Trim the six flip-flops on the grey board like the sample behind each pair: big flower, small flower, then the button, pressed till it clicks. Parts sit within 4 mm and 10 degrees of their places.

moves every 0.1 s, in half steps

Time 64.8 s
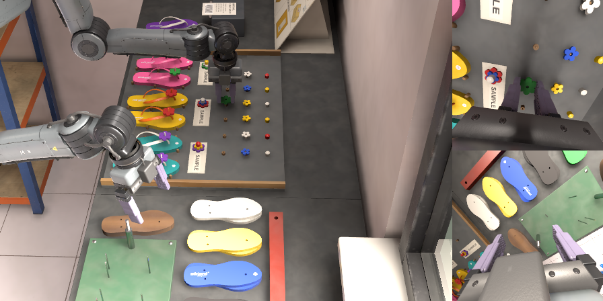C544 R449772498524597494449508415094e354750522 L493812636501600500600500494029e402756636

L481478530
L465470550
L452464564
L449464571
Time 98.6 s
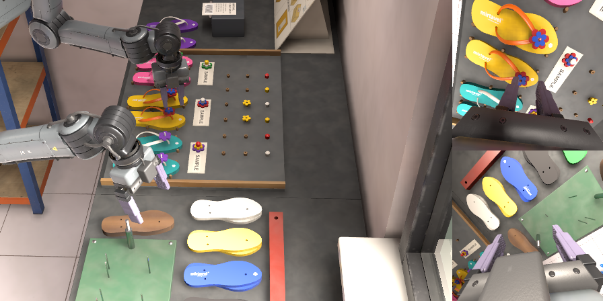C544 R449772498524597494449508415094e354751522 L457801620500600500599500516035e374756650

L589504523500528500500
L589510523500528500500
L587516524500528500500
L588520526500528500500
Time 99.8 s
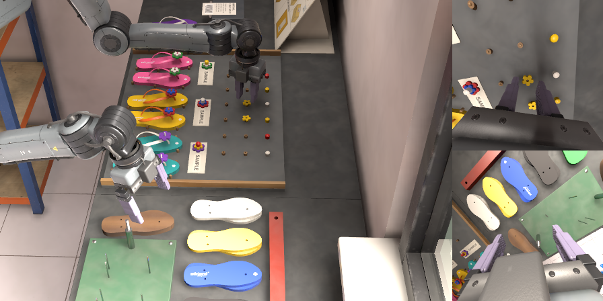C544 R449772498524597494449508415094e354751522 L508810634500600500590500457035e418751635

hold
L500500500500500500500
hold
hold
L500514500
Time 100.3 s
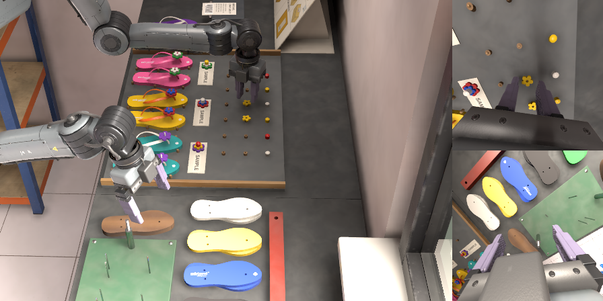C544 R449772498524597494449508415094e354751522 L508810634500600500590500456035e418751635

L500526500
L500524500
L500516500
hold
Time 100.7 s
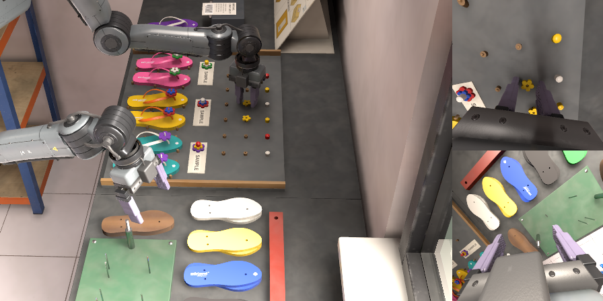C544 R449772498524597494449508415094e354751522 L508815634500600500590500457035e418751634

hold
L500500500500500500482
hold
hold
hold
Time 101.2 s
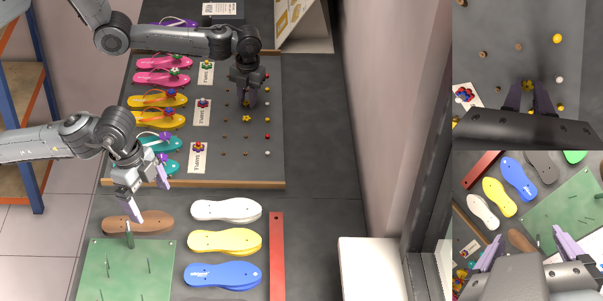C544 R449772498524597494449508415094e354751522 L508815634500600500590500457021e418751634

hold
hold
L500500500500500500495
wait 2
L500488500
L499476498
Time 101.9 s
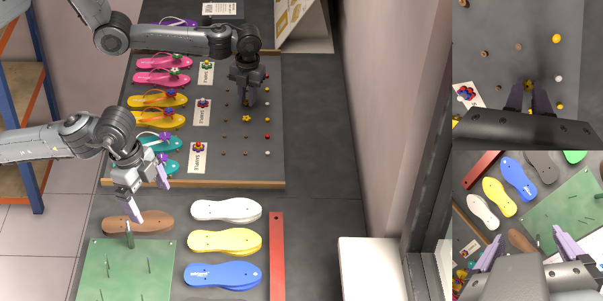C544 R449772498524597494449508415094e354751522 L508813634500600500590500457020e418751634

L487474489
L470474478
L451468466500498500500
L436460457
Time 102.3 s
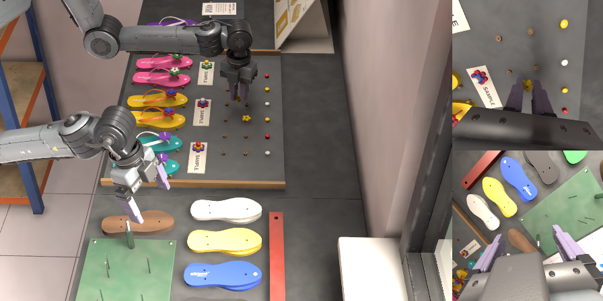C544 R449772498524597494449508415094e354751522 L500806629501600500590499457020e411754634

L430462451499498503500
L430470451499496503500
L430482451e448510515
L430492451500498500500
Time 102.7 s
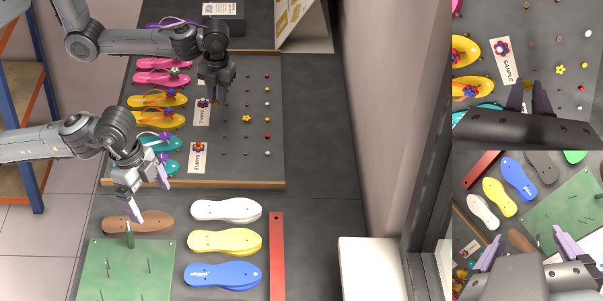C544 R449772498524597494449508415094e354751522 L485800617500600500591500459020e399757636

L430498451
L430500451498498501500
L430500451
L432502450500498500500
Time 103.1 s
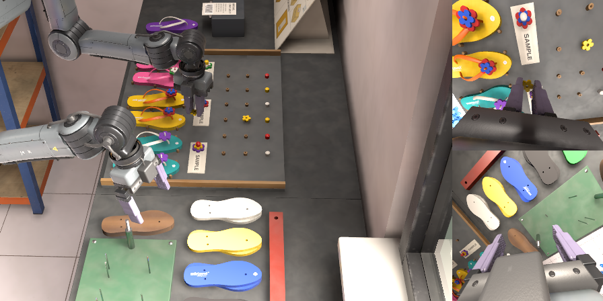C544 R449772498524597494449508415094e354751522 L469800606500600500592499460020e388758640

L433502452
L434500454501498502500
L439502458499496503500
L449504463
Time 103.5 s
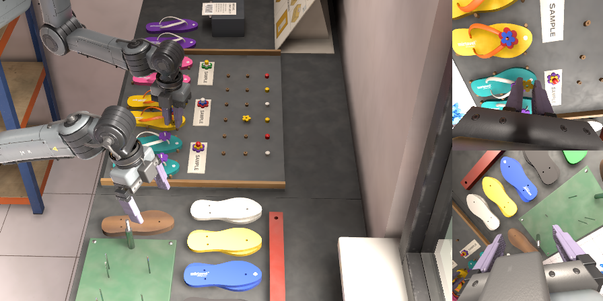C544 R449772498524597494449508415094e354751522 L455801596500600500593500462020e381757645

L464508475
L476508484
L488506491
L495502496
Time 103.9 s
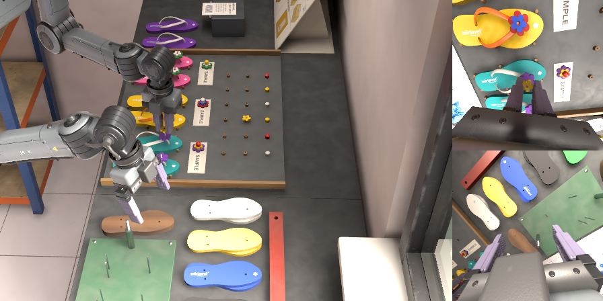C544 R449772498524597494449508415094e354751522 L450802593500600500593500462020e379757646

hold
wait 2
L500506500
L500510500
L500512500
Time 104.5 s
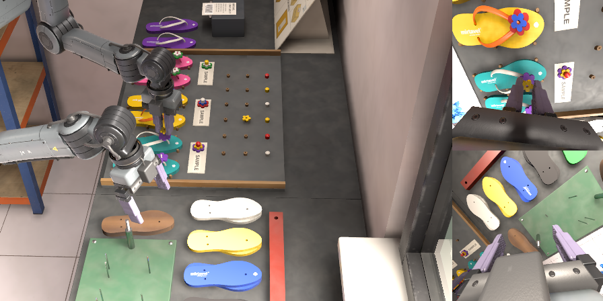C544 R449772498524597494449508415094e354751522 L450803593499600500593501462020e379757646

L500514500
L500516500
L500516500499500498514
hold
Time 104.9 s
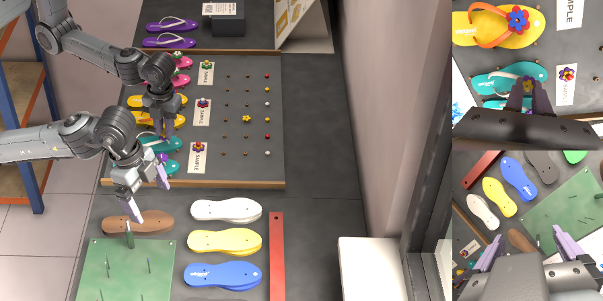C544 R449772498524597494449508415094e354751522 L450806593500600500593500462020e378757646

L500502500
hold
hold
hold
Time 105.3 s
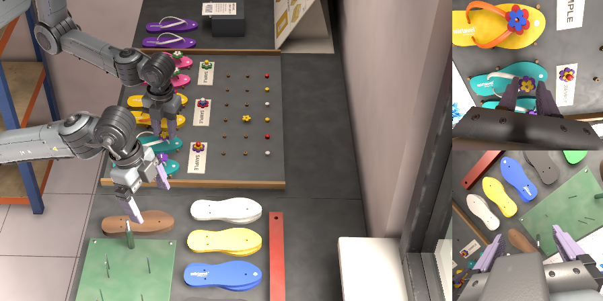C544 R449772498524597494449508415094e354751522 L450807593500600499593500462034e377757646

hold
hold
L500490500
L502478499
L511474503500498500500
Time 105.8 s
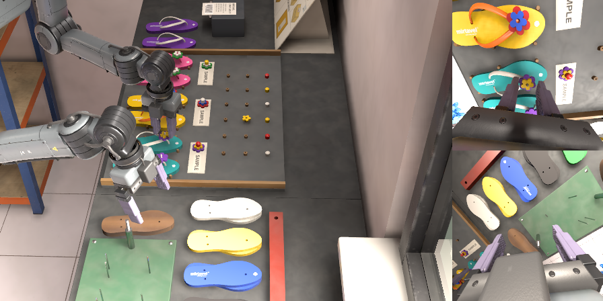C544 R449772498524597494449508415094e354751522 L450804593500600499593500462034e378757646

L522476510501496502500
L551486523500494500500
L578496532500492500500
L588504537500490500500
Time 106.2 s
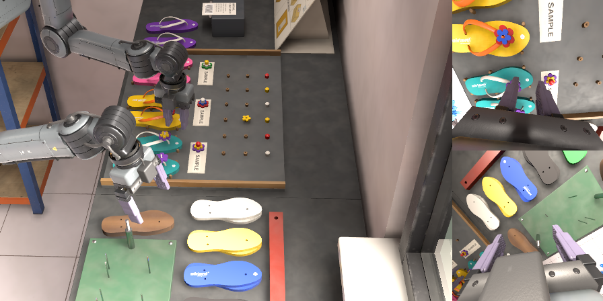C544 R449772498524597494449508415094e354751522 L461801597500600499594500467034e384758642

L590510536502490499500
L588516537502490499500
L589520539500490500500
L588524537500490500500
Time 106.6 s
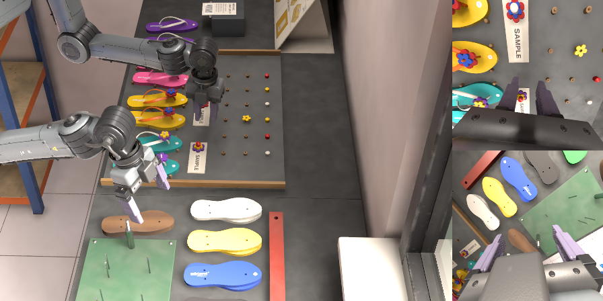C544 R449772498524597494449508415094e354751522 L481805606499600500597501474034e396757634

L588524537501490497500
L589520539501492497500
L586516537502492499500
L569510528502490499500
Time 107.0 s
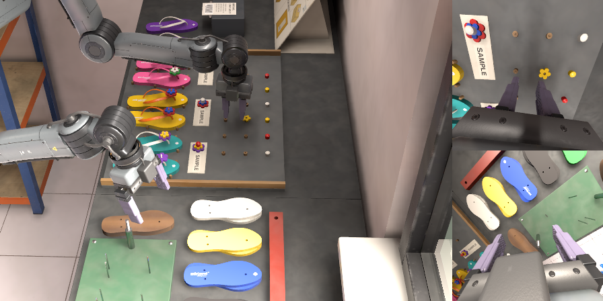C544 R449772498524597494449508415094e354751522 L501809614500600500598500481034e412753630

L546504519500492500500
L522502510499496498500
L508500505
hold
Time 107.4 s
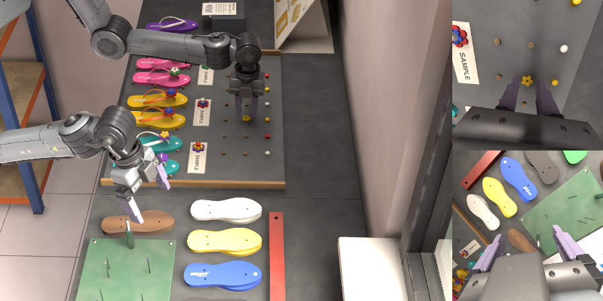C544 R449772498524597494449508415094e354751522 L507810617500600499599500485034e418751630

hold
hold
L500514500
L500526500
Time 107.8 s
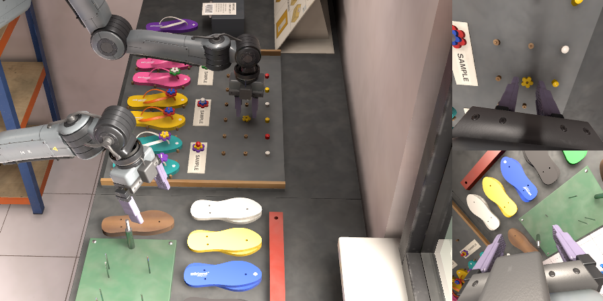C544 R449772498524597494449508415094e354751522 L507812617500600500599500485034e418751630

L500524500
L500516500
hold
hold
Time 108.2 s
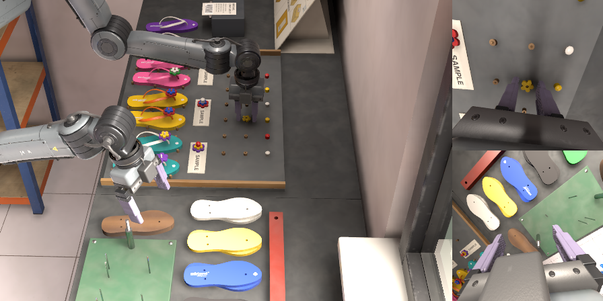C544 R449772498524597494449508415094e354751522 L507815617500600500599500485034e418751629

L500500500500500500483
hold
hold
hold
hold
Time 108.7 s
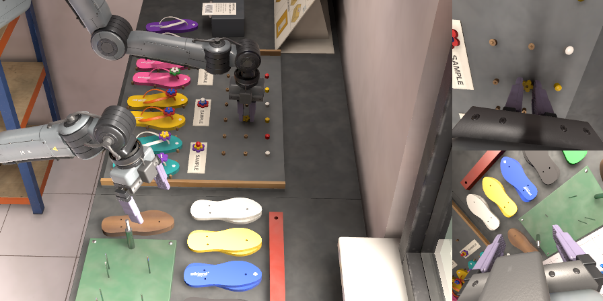C544 R449772498524597494449508415094e354751522 L507815617500600500599500485021e418751629

hold
hold
L500500500500500500495
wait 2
L500488500
L498476497
L487474489501502502500
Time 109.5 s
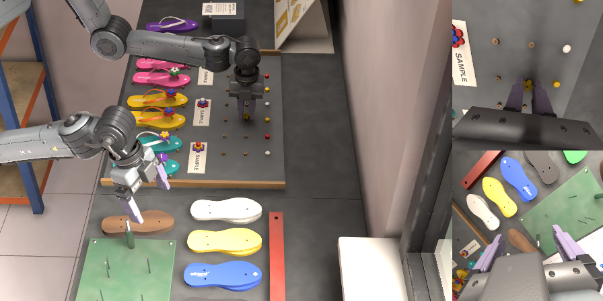C544 R449772498524597494449508415094e354751522 L507811617500600500599500485020e417751629

L470474478501504502500
L451468462500506500500
L436460450500506500500
L430462447500508500500
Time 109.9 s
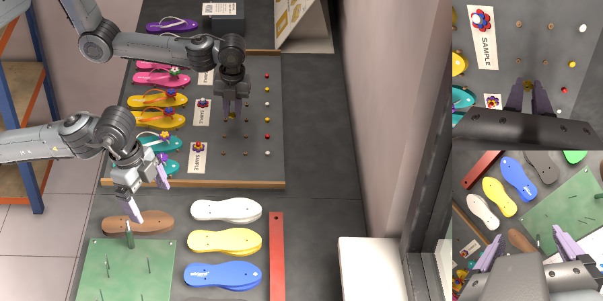C544 R449772498524597494449508415094e354751522 L495804607501600500598499480020e409754631

L430470447500508500500e461510517
L432482446498506501500
L432492446499506503500
L430498447501508502500
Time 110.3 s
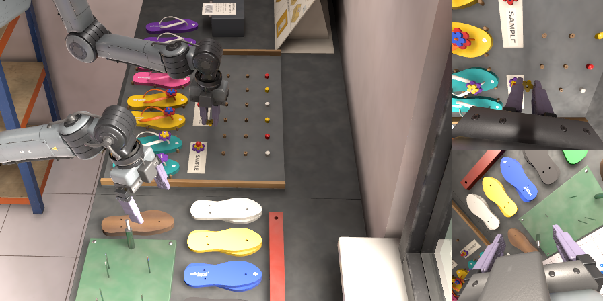C544 R449772498524597494449508415094e354750522 L479800595500600500597500475020e400756634

L430500447500508500500
L430500447498506501500
L432500446498506501500
L432500446500508500500
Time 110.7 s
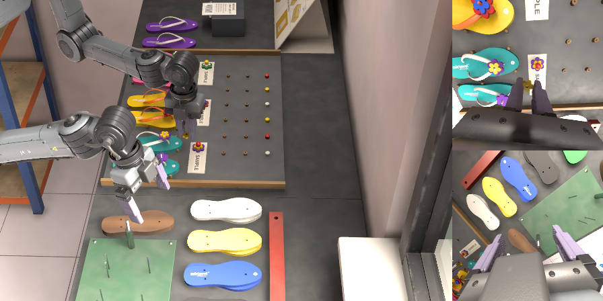C544 R449772498524597494449508415094e354750522 L464800583500600500595500469020e394757637

L433502447500508500500
L440502455500506500500
L451504462498506501500
L463508471498506501500
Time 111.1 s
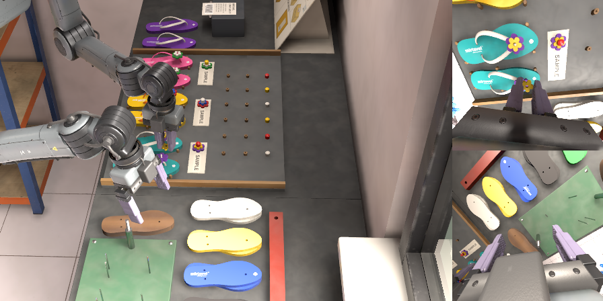C544 R449772498524597494449508415094e354750522 L451801573500600500594500465020e391757639

L476508480500504500500
L487506489
hold
hold
L500500500
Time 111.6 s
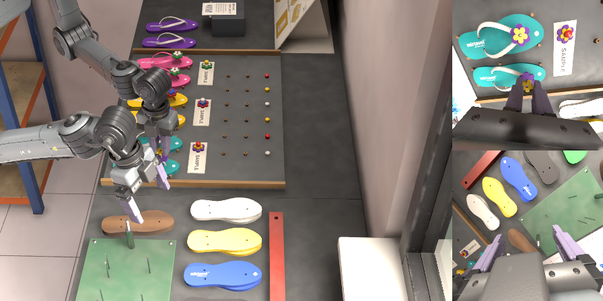C544 R449772498524597494449508415094e354750522 L449802571501600500593499463020e390757639

hold
hold
L500506500501502502500
L501510502
L500512500
